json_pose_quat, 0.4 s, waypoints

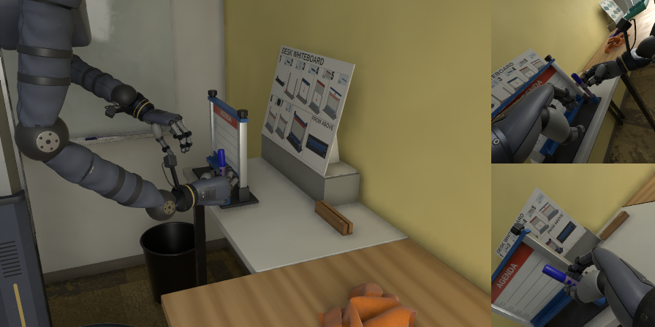R 422 -95 103, 56 83 -2, 83 -56 1, 11, tips 13 30 125, 24 56 125, 7 57 125, -10 43 56, -22 42 50. L 337 44 132, 29 -31 -91, -62 67 -42, 36, tips 15 -21 125, 24 -72 125, 6 -72 126, -10 -40 66, -22 -39 60. Camera 19 -1165 571, 37 85 -36, 92 -40 0
{"right": {"position": [0.422, -0.095, 0.103], "rotation": [0.327, -0.629, -0.340, -0.618], "gripper": 0.011, "thumb": [0.013, 0.030, 0.125], "index": [0.024, 0.056, 0.125], "middle": [0.007, 0.057, 0.125], "ring": [-0.010, 0.043, 0.056], "little": [-0.022, 0.042, 0.050]}, "left": {"position": [0.337, 0.044, 0.132], "rotation": [0.079, -0.357, 0.909, -0.199], "gripper": 0.036, "thumb": [0.015, -0.021, 0.125], "index": [0.024, -0.072, 0.125], "middle": [0.006, -0.072, 0.126], "ring": [-0.010, -0.040, 0.066], "little": [-0.022, -0.039, 0.060]}}

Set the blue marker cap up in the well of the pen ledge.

{"right": {"position": [0.427, -0.098, 0.091], "rotation": [0.346, -0.641, -0.321, -0.606], "gripper": 0.000, "thumb": [0.017, 0.051, 0.118], "index": [0.022, 0.047, 0.122], "middle": [0.006, 0.049, 0.121], "ring": [-0.010, 0.044, 0.055]}, "left": {"gripper": 0.035, "ring": [-0.010, -0.040, 0.065], "little": [-0.022, -0.040, 0.060]}}
